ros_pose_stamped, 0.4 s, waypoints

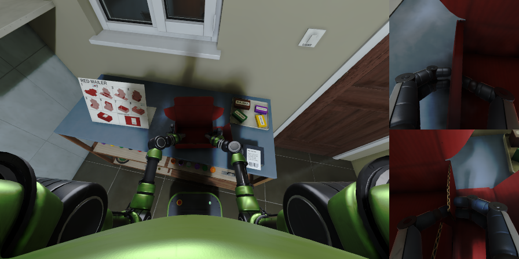R 552 -114 22, 83 15 -55, 13 -99 -8, 0, tips 0 -8 128, 12 7 131, -12 7 131. L 536 126 19, 66 1 -75, 3 -100 1, 7, tips 0 12 128, 12 -12 130, -12 -12 129. Base. Camera 94 -1 834, 50 1 -86, 1 -100 0
right_pose: {position: {x: 0.5524, y: -0.1143, z: 0.0220}, orientation: {x: -0.878, y: -0.037, z: -0.473, w: 0.063}}
right_gripper: {position: 0.0000}
right_thumb: {thumb_x: 0.0000, thumb_y: -0.0084, thumb_z: 0.1281}
right_index: {index_x: 0.0115, index_y: 0.0070, index_z: 0.1306}
right_middle: {middle_x: -0.0115, middle_y: 0.0075, middle_z: 0.1308}
left_pose: {position: {x: 0.5356, y: 0.1256, z: 0.0189}, orientation: {x: -0.935, y: -0.016, z: -0.355, w: 0.001}}
left_gripper: {position: 0.0068}
left_thumb: {thumb_x: 0.0000, thumb_y: 0.0117, thumb_z: 0.1277}
left_index: {index_x: 0.0115, index_y: -0.0122, index_z: 0.1299}
left_middle: {middle_x: -0.0115, middle_y: -0.0123, middle_z: 0.1294}
base: {forward: 0.0000, left: 0.0000, turn_left: 0.000}

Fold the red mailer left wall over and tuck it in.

right_pose: {position: {x: 0.5500, y: -0.1118, z: 0.0221}, orientation: {x: -0.866, y: -0.041, z: -0.493, w: 0.070}}
right_gripper: {position: 0.0058}
right_thumb: {thumb_x: 0.0000, thumb_y: -0.0127, thumb_z: 0.1285}
right_index: {index_x: 0.0115, index_y: 0.0109, index_z: 0.1309}
right_middle: {middle_x: -0.0115, middle_y: 0.0113, middle_z: 0.1311}
left_pose: {position: {x: 0.5380, y: 0.1241, z: 0.0142}, orientation: {x: -0.923, y: -0.007, z: -0.383, w: -0.012}}
left_gripper: {position: 0.0049}
left_thumb: {thumb_x: 0.0000, thumb_y: 0.0106, thumb_z: 0.1275}
left_index: {index_x: 0.0115, index_y: -0.0111, index_z: 0.1297}
left_middle: {middle_x: -0.0115, middle_y: -0.0112, middle_z: 0.1290}
base: {forward: 0.0001, left: 0.0000, turn_left: 0.000}
